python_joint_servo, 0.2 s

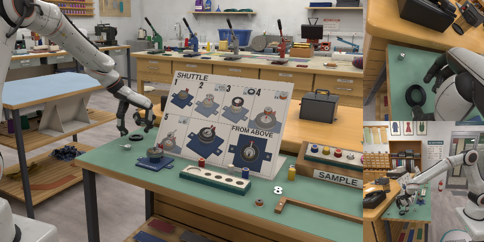R joints -4 22 99 -54 48 65, 706 -36 30, -1 2 -100, 70 -71 -2, 38, tips 22 26 167, 22 108 168, 9 62 105, -14 57 94, -30 56 84. Torso joints 424. Camera -317 -595 447, 89 33 -31, 35 -94 2
arm.servo_j([-0.072, 0.388, 1.733, -0.951, 0.840, 1.132])
arm.gripper.move(0.038)
arm.move_thumb(0.022, 0.026, 0.167)
arm.move_index(0.022, 0.108, 0.168)
arm.move_middle(0.009, 0.062, 0.105)
arm.move_ring(-0.014, 0.057, 0.094)
arm.move_little(-0.030, 0.056, 0.084)
torso.move(0.424)

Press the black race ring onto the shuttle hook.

arm.servo_j([-0.072, 0.402, 1.748, -0.970, 0.813, 1.175])
arm.move_thumb(0.021, 0.026, 0.167)
arm.move_middle(0.008, 0.062, 0.105)
arm.move_ring(-0.014, 0.057, 0.093)
